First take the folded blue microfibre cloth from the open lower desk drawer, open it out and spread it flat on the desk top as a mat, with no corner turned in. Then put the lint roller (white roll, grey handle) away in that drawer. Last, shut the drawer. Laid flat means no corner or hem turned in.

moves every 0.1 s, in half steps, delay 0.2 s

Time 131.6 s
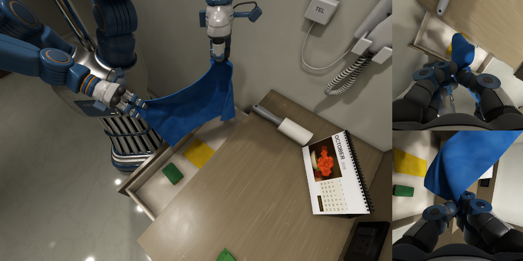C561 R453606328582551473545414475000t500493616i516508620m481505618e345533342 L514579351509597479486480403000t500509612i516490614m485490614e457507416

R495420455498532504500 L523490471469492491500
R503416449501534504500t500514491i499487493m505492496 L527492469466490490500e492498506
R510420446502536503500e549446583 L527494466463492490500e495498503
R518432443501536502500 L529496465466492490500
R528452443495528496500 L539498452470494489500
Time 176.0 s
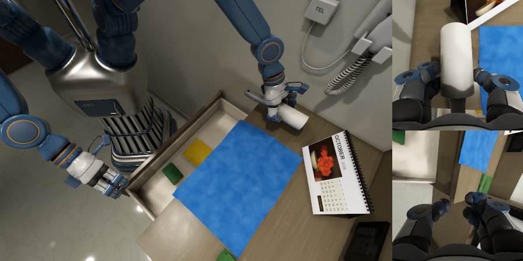C561 R444617276563568463559427466020t500478616i515521617m485520617e375535348 L564623342548583471448500415045t500534615i515466617m485466617e483529380

L434500572501460502500
L432498571501460502500
L434502567500462500500
L443516561500464500500
L454534553502468499500
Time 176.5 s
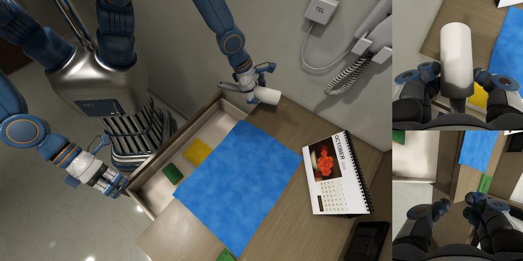C561 R444617276563568463559427466020t500478616i515521617m485520617e375535348 L547623359554583487477500403045t500534615i515466617m485466617e468518380

L470560537503480500500
L481580521501492502500e557536501
L493594510
L495602503
L498604501
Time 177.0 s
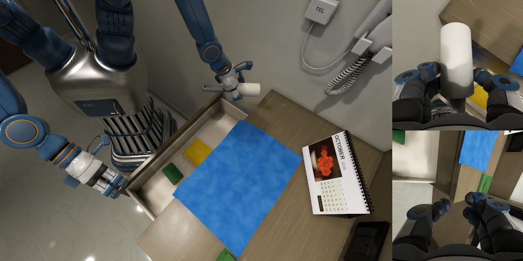C561 R444617276563568463559427466020t500478616i515521617m485520617e374535348 L538638369556583498496500400045t500534615i515466617m485466617e477525378

L500606500
L500606500
L500606500
L500602497
L502600496
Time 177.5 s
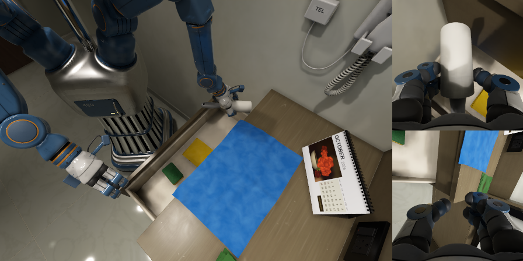C561 R444617276563568463559427466020t500478616i515521617m485520617e374535348 L538667369555583498496500400045t500534615i515466617m485466617e493549371

L507598495
L508596494
L509594491e510596483
L509594491e503598483
L505574494e500578490
